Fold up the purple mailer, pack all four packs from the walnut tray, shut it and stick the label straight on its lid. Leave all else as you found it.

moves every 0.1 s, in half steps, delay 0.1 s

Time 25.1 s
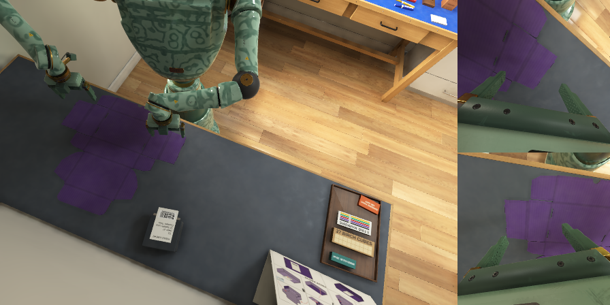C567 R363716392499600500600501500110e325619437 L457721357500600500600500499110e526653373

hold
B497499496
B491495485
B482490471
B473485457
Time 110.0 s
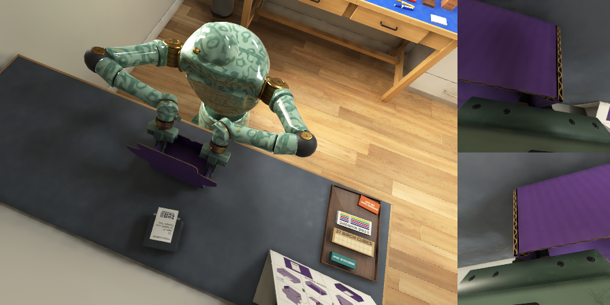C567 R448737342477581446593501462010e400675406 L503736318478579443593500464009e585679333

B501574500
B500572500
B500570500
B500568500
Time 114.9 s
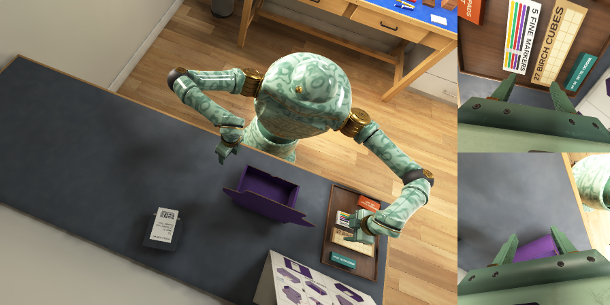C567 R516722338502600494560503580068e469680395 L641731265500600501471501404070e695693309

R483496528509466505500 L546516455
R496498511503488503503 L517506483
hold
R500498500500500500500 L500498500498500499500
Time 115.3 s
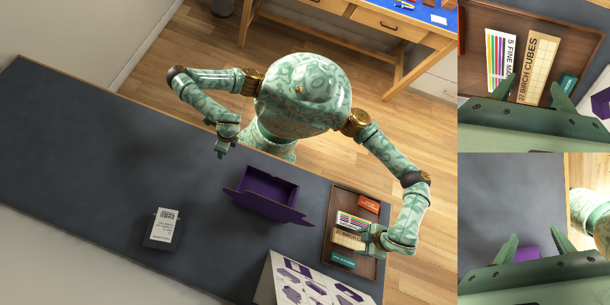C567 R512721344501600501537499593071e468681398 L651735256500600501467501406072e696697309

R499498502
hold
hold
hold
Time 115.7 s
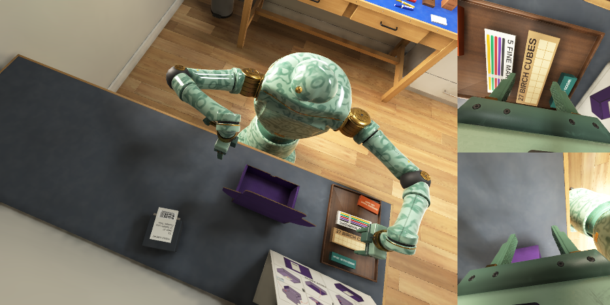C567 R512721344501600501537499593071e468681398 L651735255501600500467500406072e696697309

hold
hold
R501498503 L501496503
hold
R501498503
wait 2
L500522500
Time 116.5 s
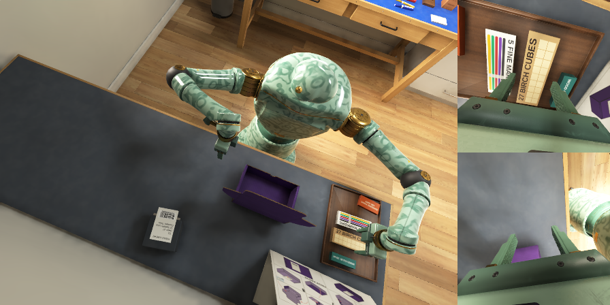C567 R512721344501600501537499593071e468681398 L651735256501600500467500406072e696696309

L499546497
L498554499
L500542500500500500495
L501524503
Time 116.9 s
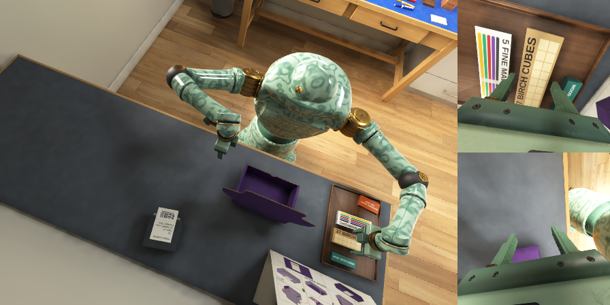C567 R512721344501600501537499593071e468681398 L650742255501600500467501406072e696700309

L501508503500500500495
hold
L500498500500500500495
hold
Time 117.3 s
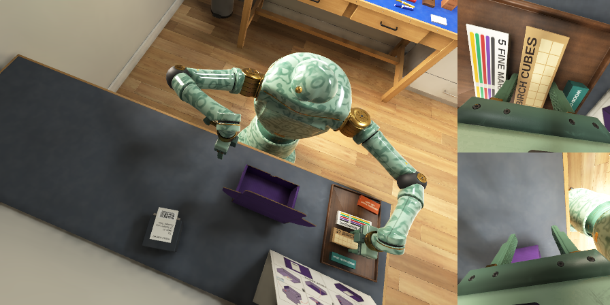C567 R512721344501600501537499593071e468681398 L651746255501600500467501406062e697702309

L499498502500500500495
hold
L502492501
L502468501
L496438505
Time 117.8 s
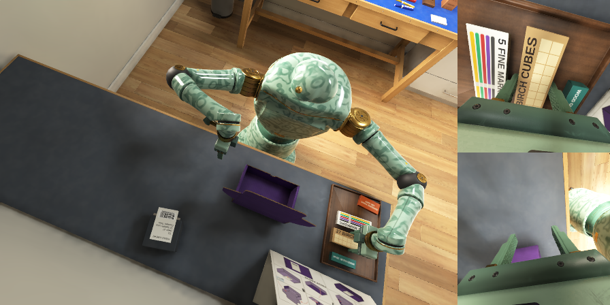C567 R512721344501600501537499593071e468681398 L651745255501600501467501406059e697701309

L472422520498502499500
L446422538
L420434556500502500500
L405448570502504501500
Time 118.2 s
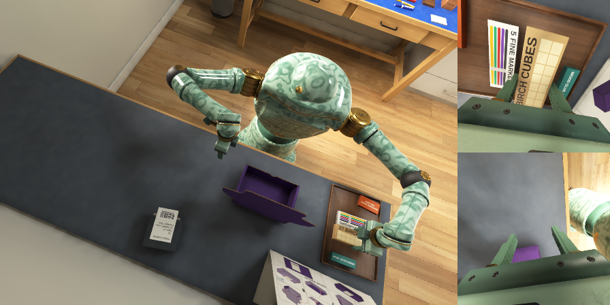C567 R513721344501600501537499593071e468681398 L647733258501600500466500406059e695695308

L394466581
L392480586
L393490589
L392492586
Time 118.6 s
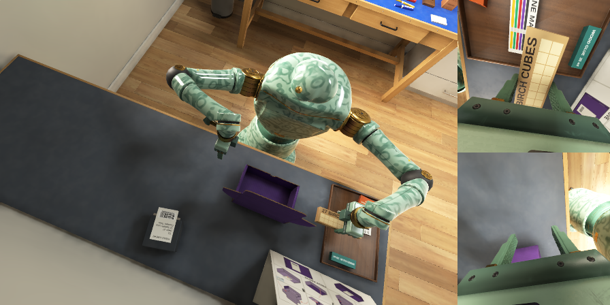C567 R512721344501600501537499593071e468681398 L624724274501600500465500406059e687687305

L389496572
L383500560502502501500
L380502550
L378502549
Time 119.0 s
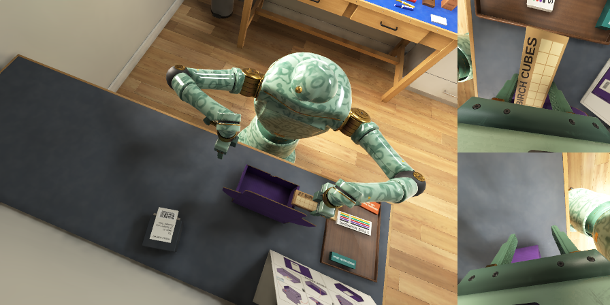C567 R512721344501600501537499593071e468681398 L602723289502600500464501407059e671681301

L378502549
L379502547
L379504547
L386504546e390506516
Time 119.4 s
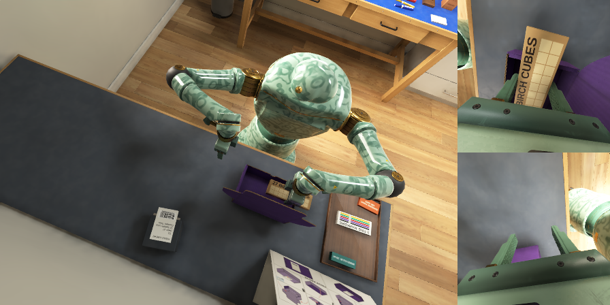C567 R512721344501600501537499593071e468681398 L577724299502600500464501407059e648677300

L427502531e428508512
L472500513
hold
hold
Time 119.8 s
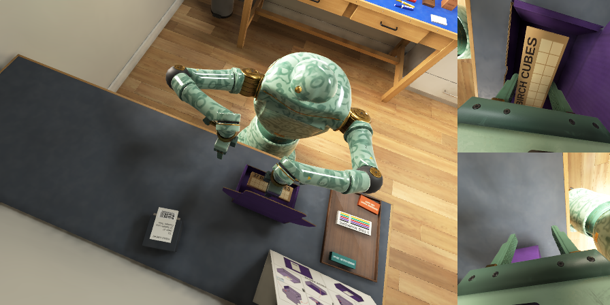C567 R512721344501600501537499593071e468681398 L561724305501600500464501407059e632678303

L500532500
L500566500500502500500
L501584498
L501580498
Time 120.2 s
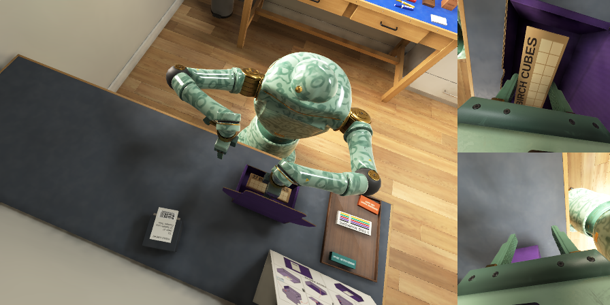C567 R512721344501600501537499593071e468681398 L561731305501600500463501407059e633682301

L502566501
L502548501499500502514
L500524500
L499506502500500500500
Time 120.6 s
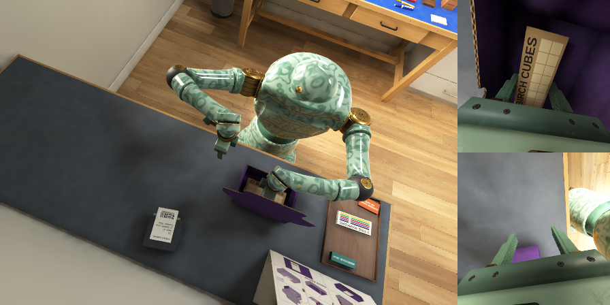C567 R512721344501600501537499593071e468681398 L561745305501600500463500407072e633692299

hold
L502498501
hold
hold
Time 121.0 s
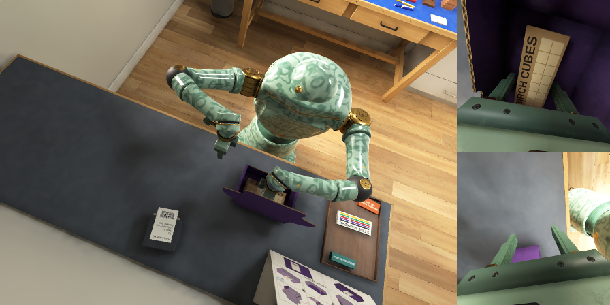C567 R512721344501600501537499593071e468681398 L561746305501600500463501407073e633693299

hold
L499456502
L504414501
L518394496
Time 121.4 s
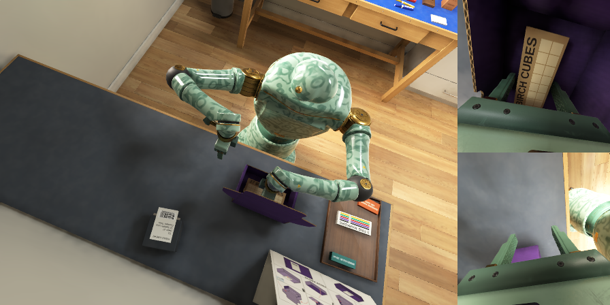C567 R512721344501600501537499593071e468681398 L561744305501600500463501407073e633691299

L542404485
L577438468
L611474457
L628494451
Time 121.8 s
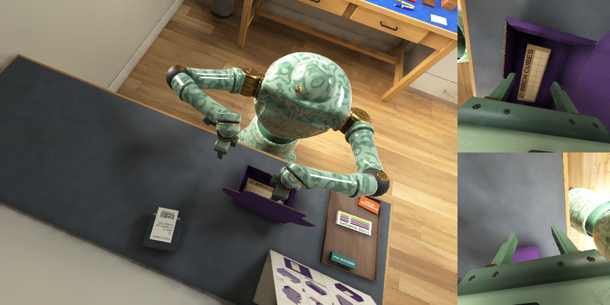C567 R512721344501600501537499593071e468681398 L567726302500600500463500407073e641679301

L633498450
L631498450
L633498450499498497500
L635500455
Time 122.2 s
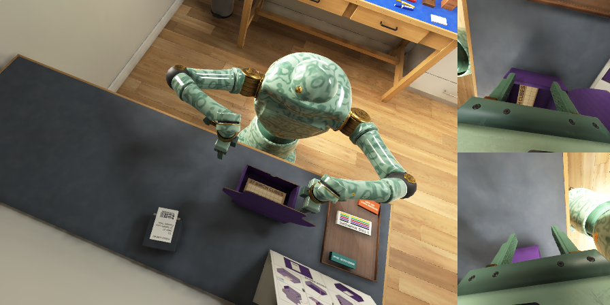C567 R512721344501600501537499593071e468681398 L593724292500600500463500407073e667681300

L635504462
L637508469501498498500
L636512471
L629524472501496498500
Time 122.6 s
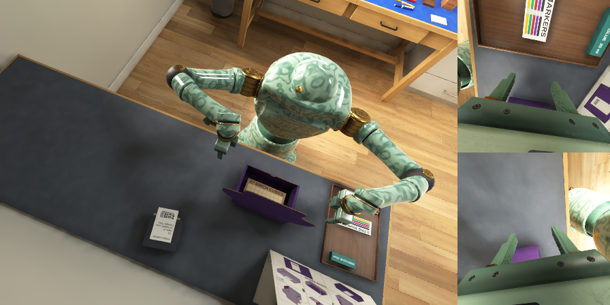C567 R512721344501600501537499593071e468681398 L624725282500600500464500407073e690686307

L618536473501496498497
L609544474499496497500
L598546476498494499500
L562530486
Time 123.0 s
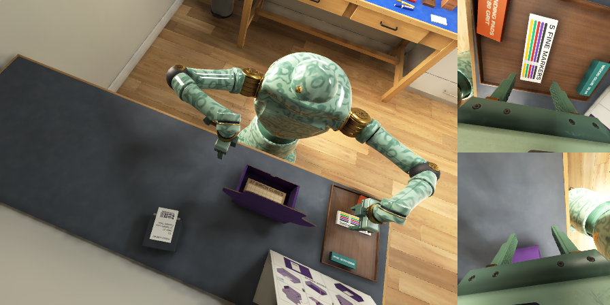C567 R512721344501600501537499593071e468681398 L646730277500600501466501406070e706694317

L525510494
hold
hold
L499500502
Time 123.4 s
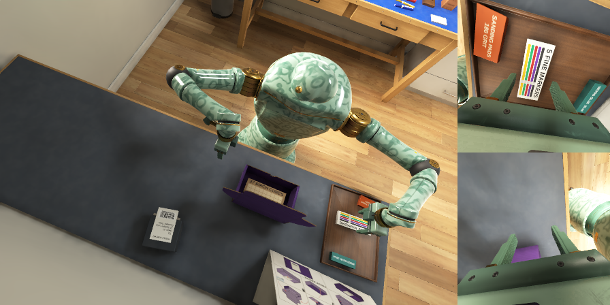C567 R512721344501600501537499593071e468681398 L657735274500600500469500405070e710697321

hold
hold
hold
L500522500
L497544501
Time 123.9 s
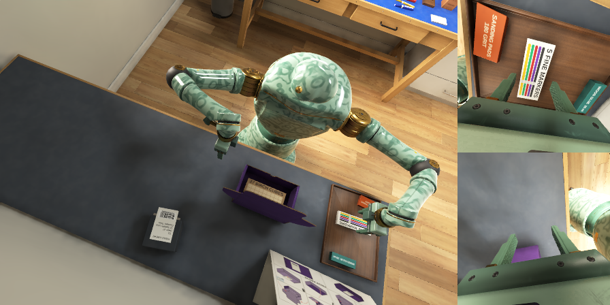C567 R512721344501600501537499593071e468681398 L657735274500600500469500405070e710697321

L499552502
L499542502500500500495
L499524502
L500508500500500500495
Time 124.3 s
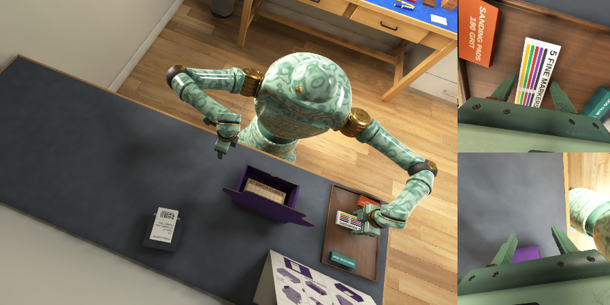C567 R513721344501600501537499593071e468681398 L657745274501600500469500405065e710700321

hold
L501498503500500500495
hold
L499498502500500500495
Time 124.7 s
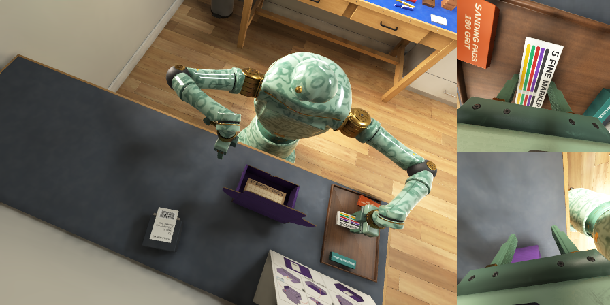C567 R512721344501600501537499593071e468681398 L657746274501600500469500405057e710700321

L500498500
L500494500
L500468500
L495440502
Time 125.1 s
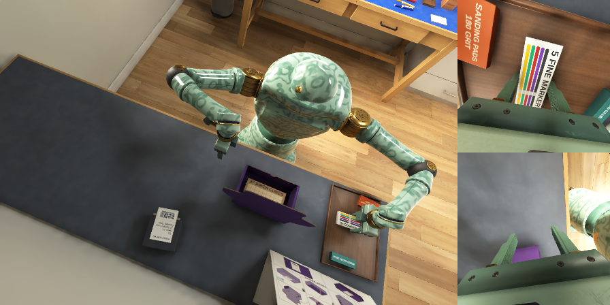C567 R512721344501600501537499593071e468681398 L657745274501600500469501405057e710700321

L471426511500502500500
L443426518500504500500
L412434526500506500500
L392446529500506500500
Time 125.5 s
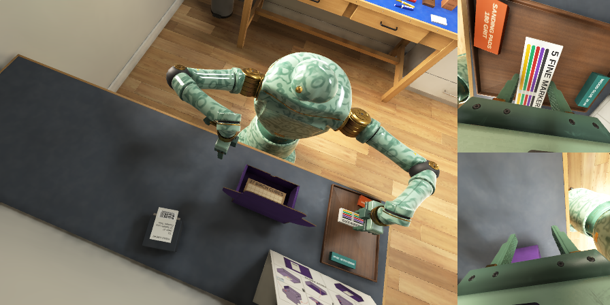C567 R513721344501600501537499593071e468681398 L651732276500600500467500405057e707695318

L376464530
L373480528500502500500
L370490530
L372492530499502502500
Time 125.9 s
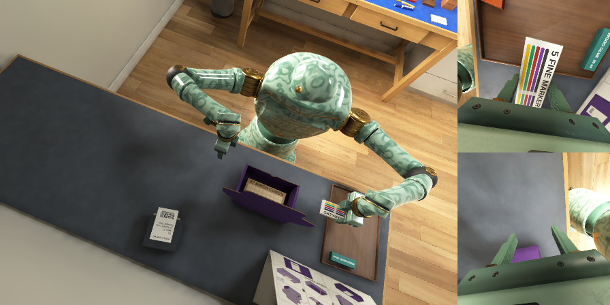C567 R512721344501600501537499593071e468681398 L626724282501600500465500406057e691686308

L376496536
L381500542501502503500
L383502547
L383504547
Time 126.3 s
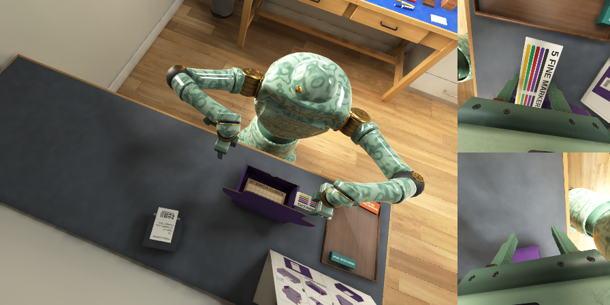C567 R512721344501600501537499593071e468681398 L600723289501600500464500407057e670681301

L383504547
L384504545e389500500
L386502546
L393502544499502502500
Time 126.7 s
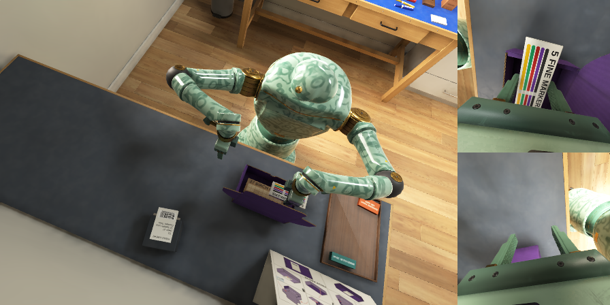C567 R512721344501600501537499593071e468681398 L576724299501600500463501407057e647679300

L430500528
L473500511
hold
hold
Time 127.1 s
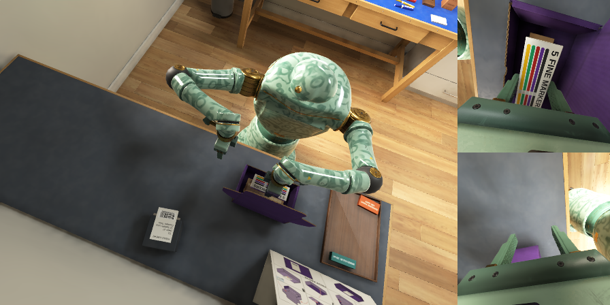C567 R512721344501600501537499593071e468681398 L561724305501600500463500407057e632678303

hold
hold
L500526500
L500554500
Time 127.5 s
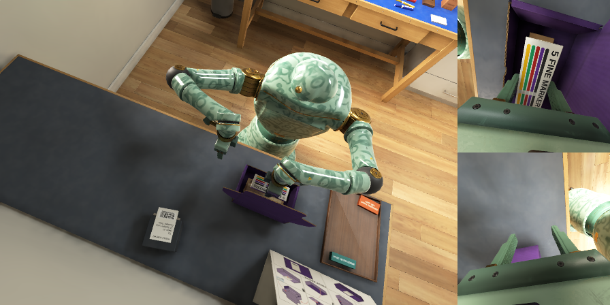C567 R512721344501600501537499593071e468681398 L561724305501600500463500407057e633678303

L500570500
L499564502
L499548504
L499532502500500500514
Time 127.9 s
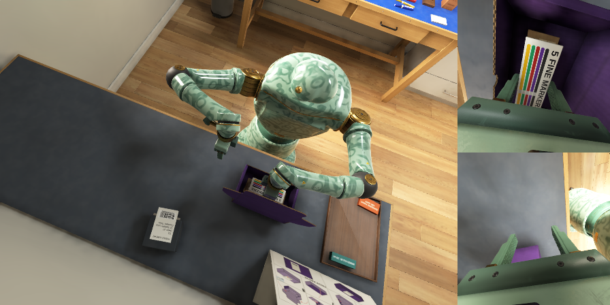C567 R512721344501600501537499593071e468681398 L561737305501600500463500407057e633687300

L502516501
hold
hold
hold
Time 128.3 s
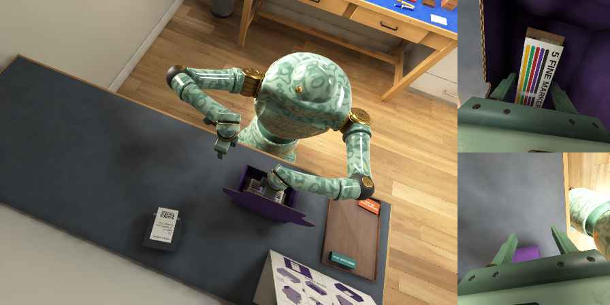C567 R512721344501600501537499593071e468681398 L561742305501600500463500407071e633690300

hold
L504456499
L512416496
L544410484
L579436471
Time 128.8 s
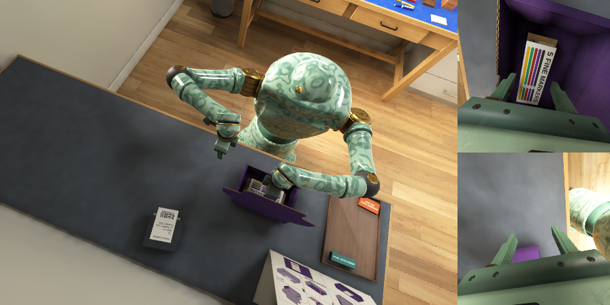C567 R512721344501600501537499593071e468681398 L563731304501600500463500407071e634684301

L609466457
L624484451
L633494450
L634496448
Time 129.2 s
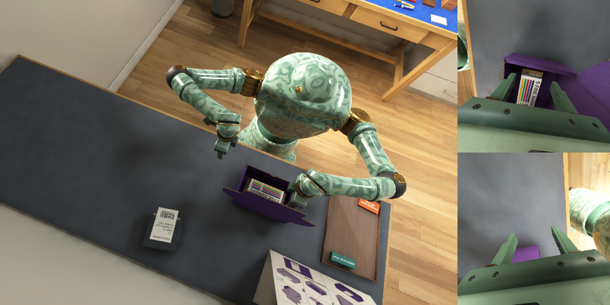C567 R512721344501600501537499593071e468681398 L585724295500600500463500407071e653680299

L632498446501498498500
L628500440e601526522
L618506426e581536519
L607510409498498499495e558534515
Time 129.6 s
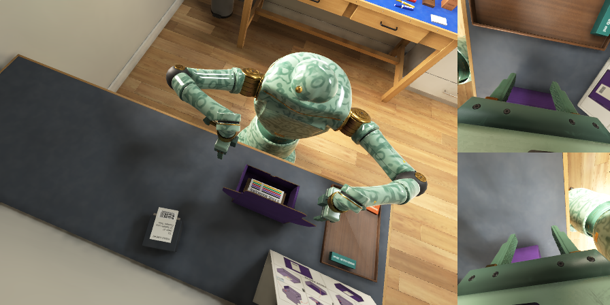C567 R512721344501600500537499593071e468681398 L612724283500600500463500407071e677684302

L590518399
L575522398
L559528396499498497495
L543532392
